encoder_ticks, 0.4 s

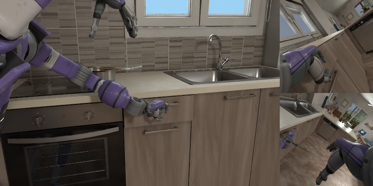R joints 157 17 -78 118 -83 100 -78, 353 42 460, 0 0 -100, 100 0 0, 96, tips 15 -12 123, 21 106 124, 4 106 125, -13 107 122. L joints 75 50 -78 74 -20 -52 112, 650 411 38, 50 29 -82, -71 -41 -58, 13, tips 17 -28 106, 17 -67 108, 6 -44 74, -10 -41 67. Torso joints 408. Camera 268 -642 456, 23 94 -25, 97 -24 -2
3832,2239,1160,3391,1108,3187,1162,96,15,-12,123,21,106,124,4,106,125,-13,107,122,2899,2614,1155,2887,1820,1451,3326,13,17,-28,106,17,-67,108,6,-44,74,-10,-41,67,408

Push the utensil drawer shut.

3832,2239,1160,3391,1108,3188,1162,96,15,-12,123,21,106,124,4,106,125,-13,107,122,2898,2619,1159,2877,1818,1465,3331,13,17,-27,106,17,-66,107,6,-44,74,-11,-41,67,408
